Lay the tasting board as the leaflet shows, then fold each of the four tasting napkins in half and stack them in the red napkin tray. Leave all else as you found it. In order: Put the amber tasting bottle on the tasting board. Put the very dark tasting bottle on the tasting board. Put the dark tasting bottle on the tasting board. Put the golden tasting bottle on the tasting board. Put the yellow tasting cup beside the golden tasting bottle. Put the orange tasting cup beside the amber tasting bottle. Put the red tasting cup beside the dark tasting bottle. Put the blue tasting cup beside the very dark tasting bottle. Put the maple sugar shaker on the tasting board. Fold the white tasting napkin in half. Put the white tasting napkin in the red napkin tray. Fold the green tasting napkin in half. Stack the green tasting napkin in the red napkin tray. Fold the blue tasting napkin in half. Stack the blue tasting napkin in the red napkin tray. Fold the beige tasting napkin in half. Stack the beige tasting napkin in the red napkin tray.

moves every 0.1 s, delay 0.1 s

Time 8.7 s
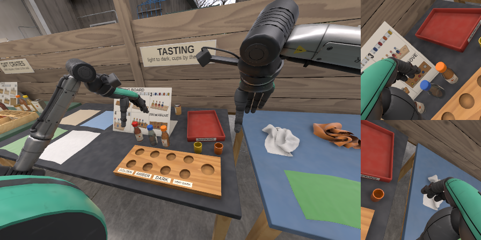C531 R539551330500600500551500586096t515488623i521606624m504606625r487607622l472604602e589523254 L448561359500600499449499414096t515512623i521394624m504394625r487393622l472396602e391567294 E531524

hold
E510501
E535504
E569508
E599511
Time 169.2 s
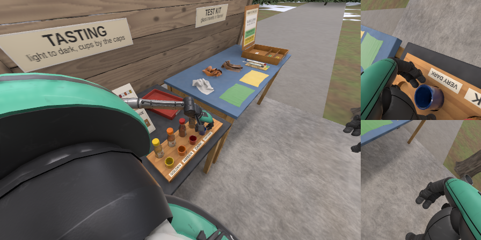C546 R611572297500600500560500580051t515514624i524579625m506579626r490540566l479539559e610545196 L525636360490599511405493469055t515488625i524418625m506418625r490459562l478460556e427565333 E545545

Lr500500502l500500502
Lr500500502
Lr500501502
Ll501500501
Lr500501501
hold
L500498499t500505500i500495500m500495500l500501501
L500494499
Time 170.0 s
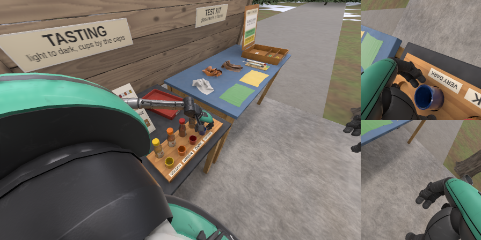C546 R611572297500600500560500580051t515514624i524579625m506579626r490540566l479539559e610545196 L525636360489599511405493469056t515489624i524418625m506418625r490460566l479460559e427565333 E545545

L499488500
L499483500m500498500
L501478501
L502473503
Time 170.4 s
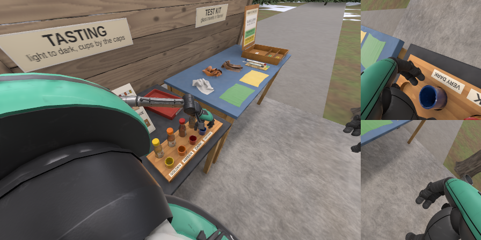C546 R611572297500600500560500580051t515514624i524579625m506579626r490540566l479539559e610545196 L525632360490599511405493469065t515494624i524413625m506413625r490460566l479461560e426563333 E545545

L506467508500499500500
L512461517499498500500e510494508
L514459522499496500500
L512462524499496500500
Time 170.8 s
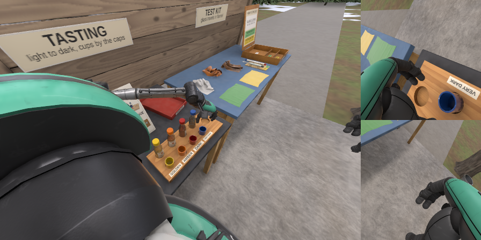C546 R611572297500600500560500580051t515514624i524579625m506579626r490540566l479539559e611545196 L528618364490599511406494468066t515494624i524413625m506413625r490460566l479461560e427560335 E545545

L505471521499496500500
L495481517499495500500
L485489517500494500500
L477492520500494500500
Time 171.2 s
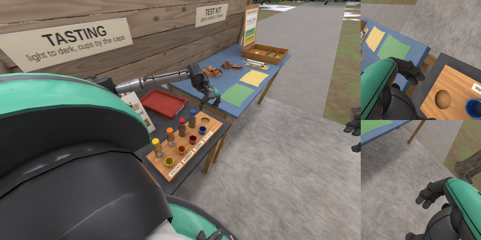C546 R611572297500600500560500580051t515514624i524579625m506579626r490540566l479539559e610545196 L530606372489599508408493462066t515494624i524413625m506413625r490460566l479461560e431558337 E545545

L471494525499494500500
L467495530499494500500
L464495532499494500500
L461495533498493500500
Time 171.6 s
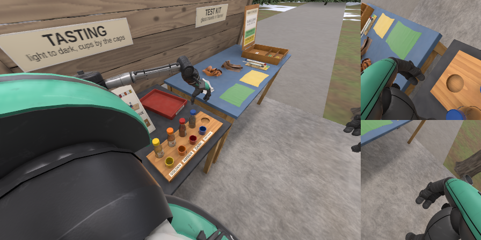C546 R611572297500600500560500580051t515514624i524579625m506579626r490540566l479539559e610545196 L519603383488599507412493453066t515494624i524413625m506413625r490460566l479461560e425553336 E545545

L460496534498492500500
L461495534499492500500
L462495531499492500500
L464495529498491500500
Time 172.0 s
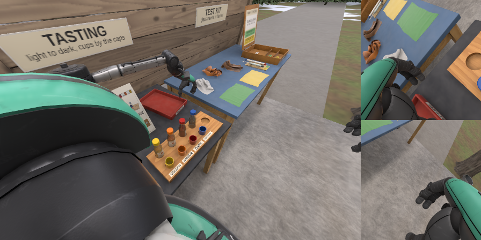C546 R611572297500600500560500580051t515514624i524579625m506579626r490540566l479539559e610545196 L502601397488599503417492444066t515494624i524413625m506413625r490460566l479461560e419547334 E545545

L465494527498490500500
L464492526499489500500
L463492524499488499500
L462492523498487499500
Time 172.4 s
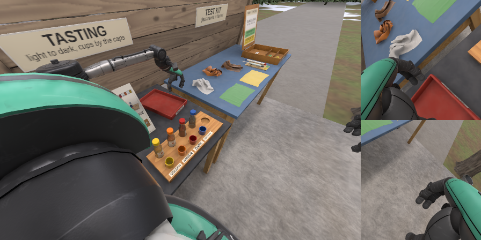C546 R611572297500600500560500580051t515514624i524579625m506579626r490540566l479539559e610545196 L487599409488599499426490433066t515494624i524413625m506413625r490460566l479461560e417544332 E545545

L462493522498486499500
L461493521498486499500
L461494520498486499500
L462495518498486499500
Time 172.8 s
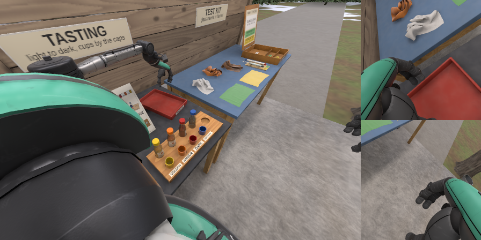C546 R611572297500600500560500580051t515514624i524579625m506579626r490540566l479539559e610545196 L470596419491599493441489420066t515494624i524413625m506413625r490460566l479461560e416542332 E545545

L462496515498486499500
L462498512498487500500
L460500509498487499500
L457501505499487499500
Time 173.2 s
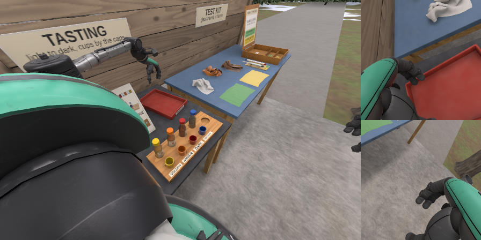C546 R611572297500600500560500580051t515514624i524579625m506579626r490540566l479539559e610545196 L454594425494599488458487410066t515494624i524413625m506413625r490460566l479461560e415541331 E545545

L453502501499487499500
L451503498498487499500
L449504496498486498500
L449505494499486498500
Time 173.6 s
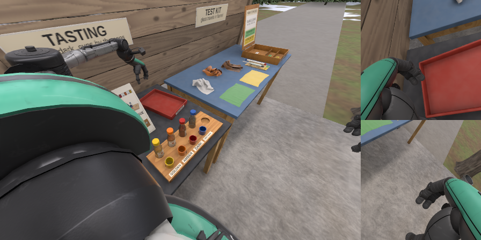C546 R611572297500600500560500580051t515514624i524579625m506579626r490540566l479539559e610545196 L435595426499599485476485404066t515494624i524413625m506413625r490460566l479461560e411535328 E545545

L451506492499487498500
L454507491499489498500
L458508492499490499500
L463509493499491499500
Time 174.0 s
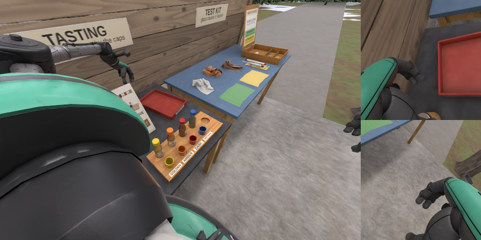C546 R611572297500600500560500580051t515514624i524579625m506579626r490540566l479539559e610545196 L414598423505599484494484401066t515494624i524413625m506413625r490460566l479461560e408529325 E545545

L470512494499493499500
L476515495500494500500
L482524496500496500500
L486535497500497500500
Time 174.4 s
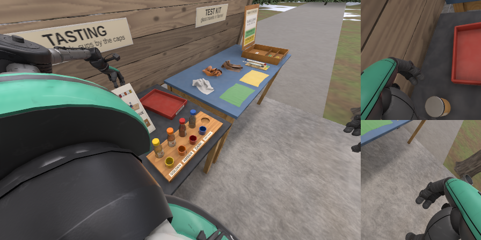C546 R611572297500600500560500580051t515514624i524579625m506579626r490540566l479539559e610545196 L400603421508598484505484401066t515494624i524413625m506413625r490460566l479461560e407529324 E545545

L490539498499497500500
L493535499
L497524499
L499510499
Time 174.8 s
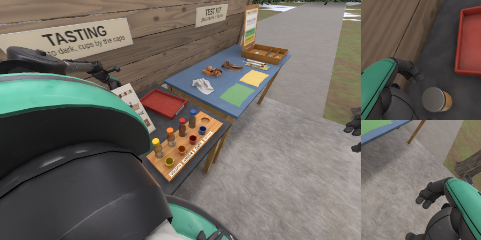C546 R611572297500600500560500580051t515514624i524579625m506579626r490540566l479539559e610545196 L396617420509598484509483402066t515494624i524413625m506413625r490460566l479461560e410537327 E545545

hold
L500499500
hold
hold
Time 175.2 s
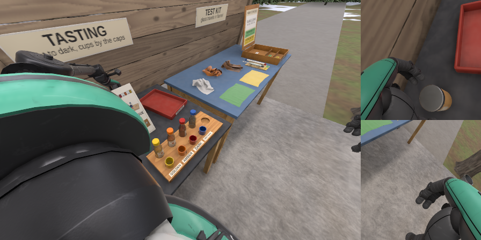C546 R611572297500600500560500580051t515514624i524579625m506579626r490540566l479539559e610545196 L395620420509598484509483402066t515494624i524413625m506413625r490460566l479461560e410539327 E545545

L500506501501500499500
L500512501
L500517501
L500520501
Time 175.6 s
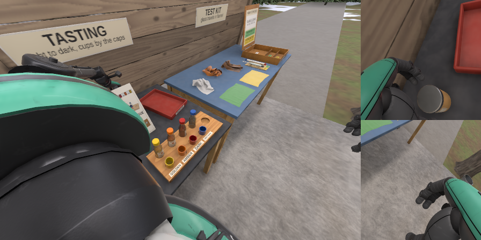C546 R611572297500600500560500580051t515514624i524579625m506579626r490540566l479539559e610545196 L395624420510598485509484402066t515494624i524413625m506413625r490460566l479461560e411540328 E545545

L500520500
L500516500
L500509500
hold
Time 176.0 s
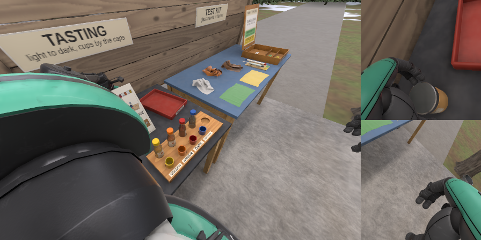C546 R611572297500600500560500580051t515514624i524579625m506579626r490540566l479539559e610545196 L395631420510598484509483402066t515494624i524413625m506413625r490460566l479461560e414547330 E545545

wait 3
Lt500497500i500503500m500503500
Lt500495500i500505500m500505500
Li500505500m500505500
Lt500496500i500505500m500505500
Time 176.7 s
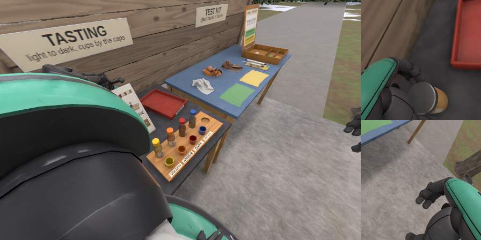C546 R611572297500600500560500580051t515514624i524579625m506579626r490540566l479539559e610545196 L395632420510598484509484402059t515491624i524417625m506416625r490460566l479461560e414547330 E545545

Lt500496500i500505500m500505500
Lt500496500i500505500m500505500
Lt500496500i500505500m500505500
Lt500496500i500505500m500505500
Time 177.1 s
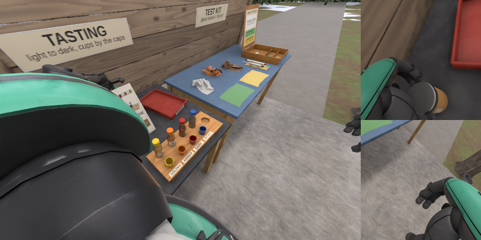C546 R611572297500600500560500580051t515514624i524579625m506579626r490540566l479539559e610545196 L395632420510598484509484402049t515486624i524422625m506422625r490460566l479461560e414547330 E545545

Lt500496500i500499500m500505500
Lt501494499i500503499m500502499
Lt501482497i499509499m500507498r500500498l500499498
Lt502471493i498515497m500513495r500500497l501500497
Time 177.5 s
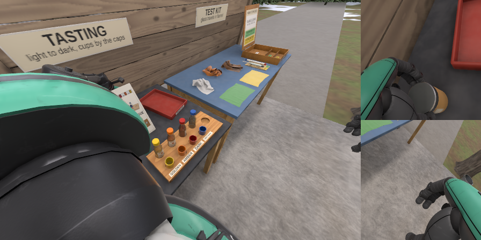C546 R611572297500600500560500580051t515514624i524579625m506579626r490540566l479539559e610545196 L395632420510598484509484402045t515484624i524424625m506424625r490460566l479461560e414547330 E545545

Lt502470492i498516497m500515495r500500497l501500497
Lt503469492i498518496m500517495r500500497l501499497
Lr500500497l501500497
Lr500500497l500500498
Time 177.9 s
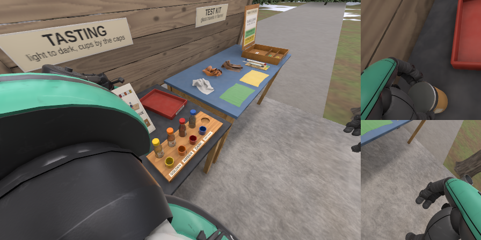C546 R611572297500600500560500580051t515514624i524579625m506579626r490540566l479539559e610545196 L395632420510598485509484402043t515483624i524425625m506425625r490460562l479460556e414547330 E545545

Lr500500497l500500498
hold
Lt503468491r500499498l500499498
L500499499
hold
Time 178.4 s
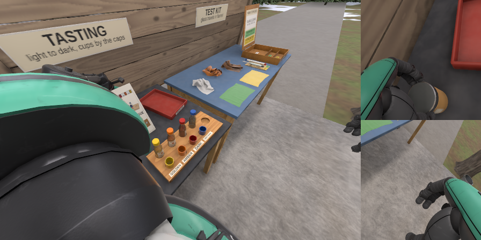C546 R611572297500600500560500580051t515514624i524579625m506579626r490540566l479539559e610545196 L395632420510598485509484402043t515483624i524425625m506425625r491460559l479460553e414547330 E545545

Lr499499499l500499499
hold
Lt502472493i498515497m499514496r499499499l500499499
Lt502478495i499512498m500511497r500499499
L500497499m500511497
L500493499r500499499
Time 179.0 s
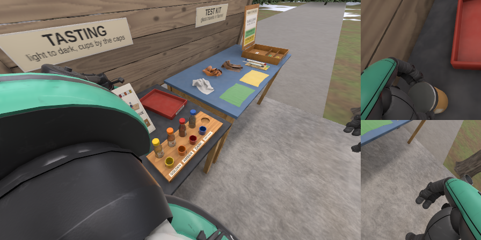C546 R611572297500600500560500580051t515514624i524579625m506579626r490540566l479539559e610545196 L395632420510598485509484402043t515483624i524425625m506425625r490458557l478458551e414547330 E545545

L500487500r500499499
L500481500t502475494i498514497m500513496
L500474500t503472493i498516497m500515496
L501469500t503469492i498518496m499516495
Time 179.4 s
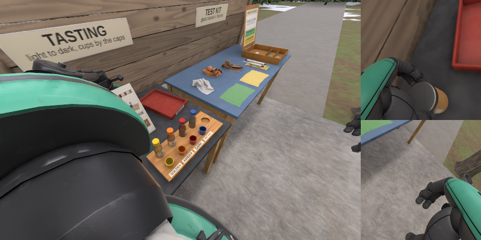C546 R611572297500600500560500580051t515514624i524579625m506579626r490540566l479539559e610545196 L395627420510598485509484402043t515483624i524425625m506425625r490457556l478458551e412543329 E545545

L504461500
L508453501500501500500
L512451503500502500500
L515458504
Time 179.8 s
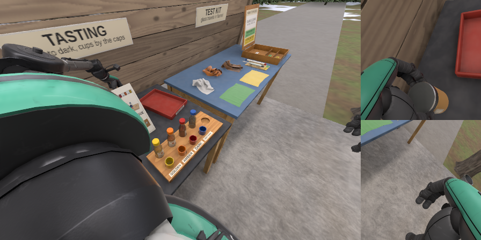C546 R611572297500600500560500580051t515514624i524579625m506579626r490540566l479539559e611545196 L397611420509598485509484402042t515483624i525425625m505426625r490457556l478458551e408533325 E545545

L519471504499502499500
L522487504499502499500
L528498504500502500500
L534501505500502500500
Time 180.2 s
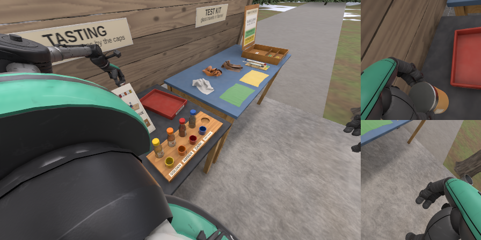C546 R611572297500600500560500580051t515514624i524579625m506579626r490540566l479539559e610545196 L405599422509598484506483402042t515483624i525425625m505426625r490457556l478458551e408529324 E545545

L540500505500502500500
L545501504500502500500
L548501503501502499500
L550502502501503499500
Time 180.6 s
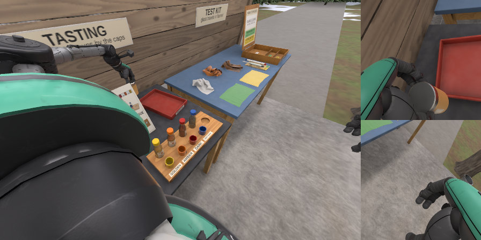C546 R611572297500600500560500580051t515514624i524579625m506579626r490540566l479539559e610545196 L421600424508598483503483402042t515483624i525425625m505426625r490457556l478458551e409530326 E545545

L550501501500503500500
L549501500500502500500
L547500498500502500500
L545500496500502500500
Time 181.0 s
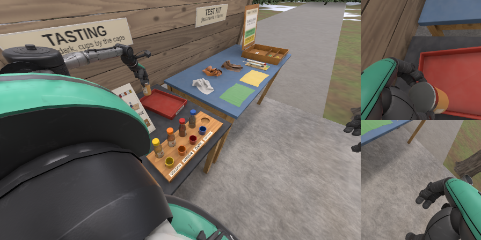C546 R611572297500600500560500580051t515514624i524579625m506579626r490540566l479539559e610545196 L442601424508598483500483401042t515483624i525425625m505426625r490457556l478458551e412536328 E545545

L543499494500503500500
L542498492
L542498490500503499500e509509506
L542498488500503499500
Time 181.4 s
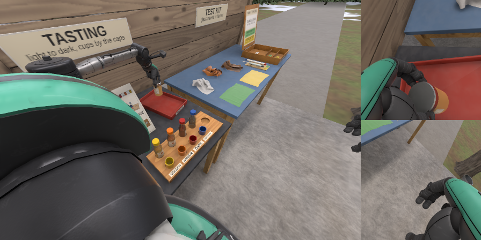C546 R611572297500600500560500580051t515514624i524579625m506579626r490540566l479539559e610545196 L461601422507598483496483401042t515483624i525425625m505426625r490457556l478458551e415543331 E545545

L542497487500503500500
L542498486
L542497486500503500500
L541497485500503500500
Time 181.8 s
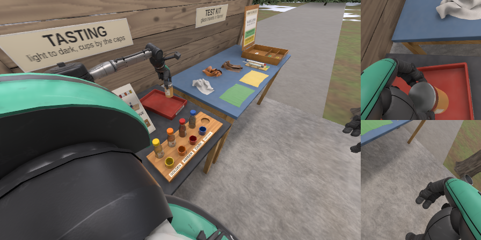C546 R611572297500600500560500580051t515514624i524579625m506579626r490540566l479539559e610545196 L479601417507598483492483402042t515483624i525425625m505426625r490457556l478458551e420548334 E545545

L540498483500503500500
L539498481500504500500
L537499480500504500500
L537500479500504499500
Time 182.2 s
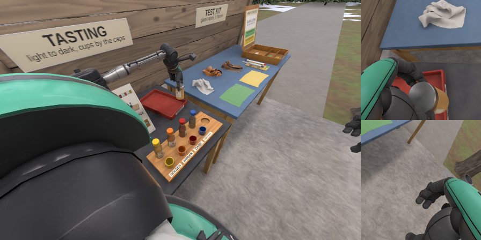C546 R611572297500600500560500580051t515514624i524579625m506579626r490540566l479539559e610545196 L496600410506598483487484402042t515483624i525425625m505426625r490457556l478458551e427553337 E545545

L538503477500505500500e515508505
L539506475499507500500e517508505
L540510474499508500500
L540514473500509500500
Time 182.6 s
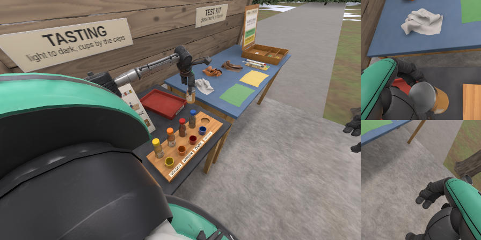C546 R611572297500600500560500580051t515514624i524579625m506579626r490540566l479539559e610545196 L513601400504598482480483403042t515483624i525425625m505426625r490457556l478458551e433556339 E545545

L536517474500508500500
L531519477500507499500
L525519481500505499500
L518519486
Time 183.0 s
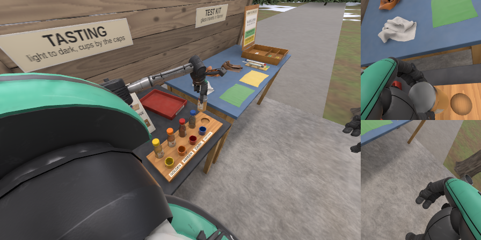C546 R611572297500600500560500580051t515514624i524579625m506579626r490540566l479539559e610545196 L528609389502598481469483407042t515483624i525425625m505426625r490457556l478458551e441563339 E545545

L511520490500501500500t504469491i497518495m501514495
L505521491
L502520492
L500517495
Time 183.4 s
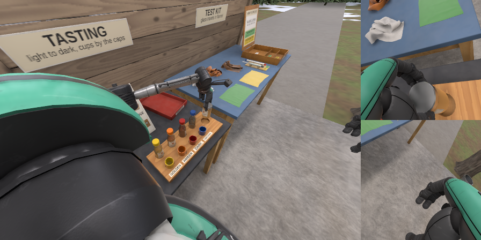C546 R611572297500600500560500580051t515514624i524579625m506579626r490540566l479539559e610545196 L533618384502598481466483407042t515483624i524425625m506426625r490457556l478458551e444567338 E545545

L499511497
hold
L500500500
hold
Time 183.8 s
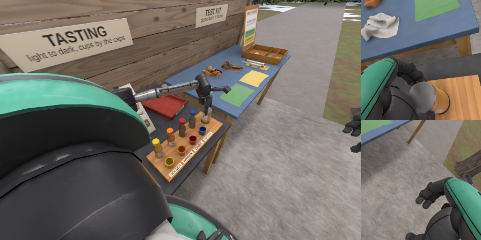C546 R611572297500600500560500580051t515514624i524579625m506579626r490540566l479539559e610545196 L534623383502598481466483407042t515483624i524425625m506426625r490457556l478458551e444569338 E545545

hold
L499501500
L498502501
L498504501
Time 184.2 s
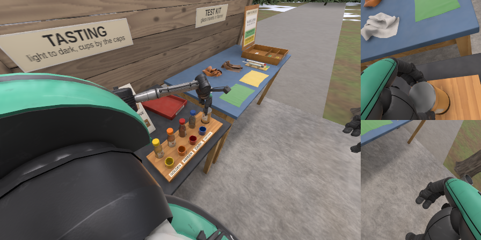C546 R611572297500600500560500580051t515514624i524579625m506579626r490540566l479539559e610545196 L533624383502598481466483407042t515483624i524425625m506426625r490457556l478458551e444569337 E545545

L499504501
L500506500
L500506500
L500506500
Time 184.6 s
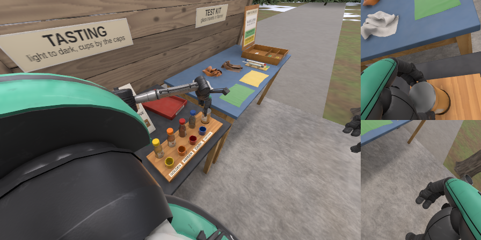C546 R611572297500600500560500580051t515514624i524579625m506579626r490540566l479539559e610545196 L533626383502598481466483407042t515483624i524425625m506426625r490457556l478458551e444569337 E545545

L500505500
L500505499
L500503499
L500501500
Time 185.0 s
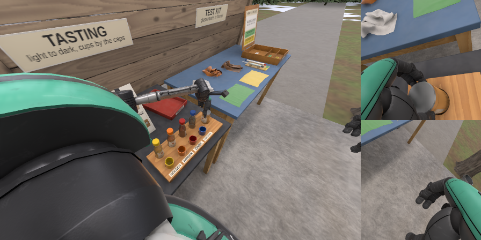C546 R611572297500600500560500580051t515514624i524579625m506579626r490540566l479539559e610545196 L533629383502598481466483407042t515483624i524425625m506426625r490457556l478458551e444570337 E545545

hold
hold
L500500499t502476495i498514497m501511497
Lt501492499i499505499m500504499
Lt500501500i500499500m500499500
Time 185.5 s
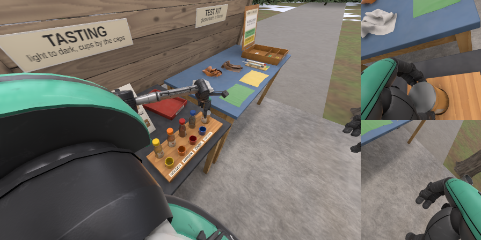C546 R611572297500600500560500580051t515514624i524579625m506579626r490540566l479539559e610545196 L533629383502598481466483407042t515483624i524425625m506426625r490457556l478458551e444570337 E545545

Lt500501500i500498500
Lt500501500i500498500m500498500
Lt500501500i500498500m500498500
Lt500505500i500495500m500494500r500501501l500501501
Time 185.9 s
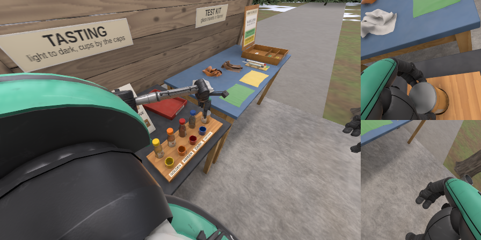C546 R611572297500600500560500580051t515514624i524579625m506579626r490540566l479539559e610545196 L533629383502598481466483407047t515486624i524423625m506424625r490457556l478458551e444570337 E545545

Lt500510499i500490500m500489500r500503503
Lt500508500r500502506l500502505
Lt500504500l501501504
Lr500500503l501502504
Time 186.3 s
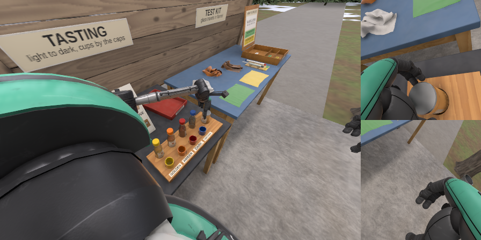C546 R611572297500600500560500580051t515514624i524579625m506579626r490540566l479539559e610545196 L533629383502598481466483407066t515494624i524414625m506414625r490460560l478460554e444570337 E545545

Lt500499500r500500502l501501504
Li499500500r500500502
Lr500500502
Lr500500502
Lr500500502
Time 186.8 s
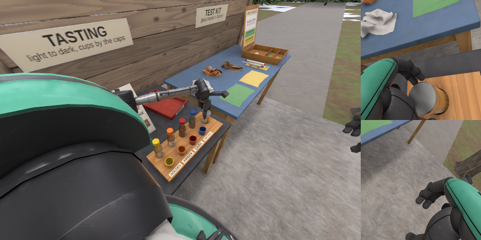C546 R611572297500600500560500580051t515514624i524579625m506579626r490540566l479539559e610545196 L533629383502598481466483407066t515494624i523413625m506413625r490460564l479461559e444570337 E545545

hold
L500499500l500500501
L500494501
L500487501
L500479501e498490505
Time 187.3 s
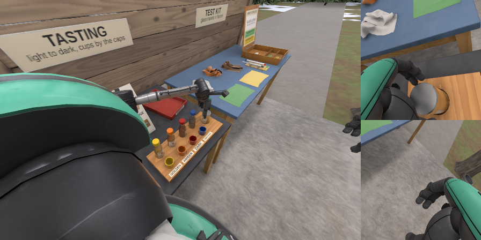C546 R611572297500600500560500580051t515514624i524579625m506579626r490540566l479539559e610545196 L533627383502598481466483407066t515494624i523413625m506413625r490460566l479461560e444570337 E545545

L499473500
L499468499
R500499500 L500464497
L500461495
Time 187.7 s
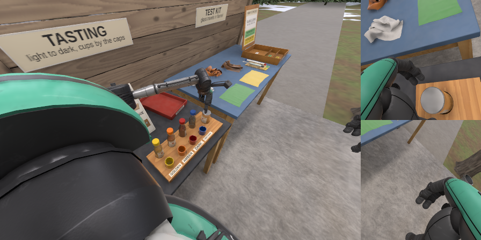C546 R611572297500600500560500580051t515514624i524579625m506579626r490540566l479539559e610545196 L533615383502598482466483407066t515494624i523413625m506413625r490460566l479461560e443566339 E545545

L499460492501500501500
L499461486505500501500
L498465481510501501500
L498472480512501502500
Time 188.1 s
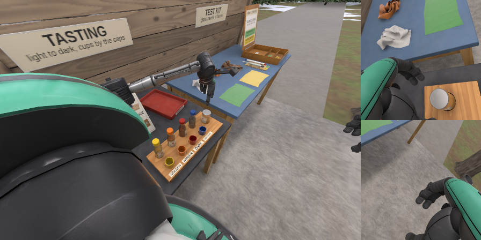C546 R611572297500600500560500580051t515514624i524579625m506579626r490540566l479539559e610545196 L533599379502599487467488407066t515494624i523413625m506413625r490460566l479461560e442562340 E545545

L498480482511500502500
L499489489507500501500
hold
hold
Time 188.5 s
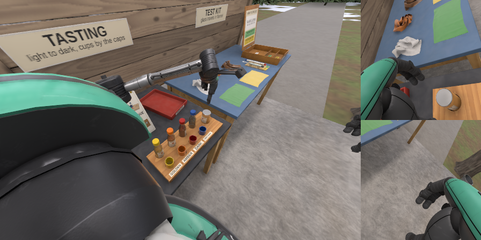C546 R611572298500600500560500580051t515514624i524579625m506579626r490540566l479539559e610545196 L532591373500600501466501406066t515494624i523413625m506413625r490460566l479461560e440559340 E545545

hold
hold
hold
B498499503
B494494514
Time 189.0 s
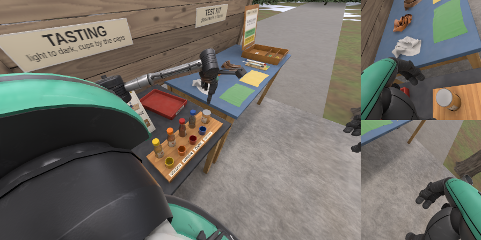C546 R611572297500600500560500580051t515514624i524579625m506579626r490540566l479539559e610545196 L532591373500600500466500406066t515494624i523413625m506413625r490460566l479461560e440559340 E545545

B488488529
B482482543
B477477554
B474472564
